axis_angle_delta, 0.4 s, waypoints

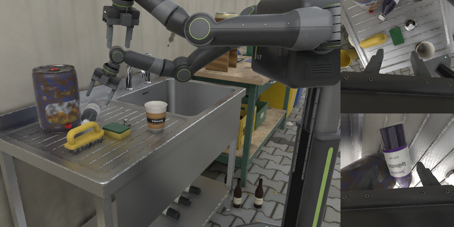R 741 -341 372, 45 -4 -89, -86 26 -44, 78. L 649 -125 627, 14 -22 -97, -93 -36 -5, 55. Camera 695 904 756, -20 -91 -35, -98 21 0

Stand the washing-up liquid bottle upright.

right position: 0.6 -1.4 -1.4; rotation: -0.63 0.27 0.73 9.3
left position: 0.0 0.0 0.0
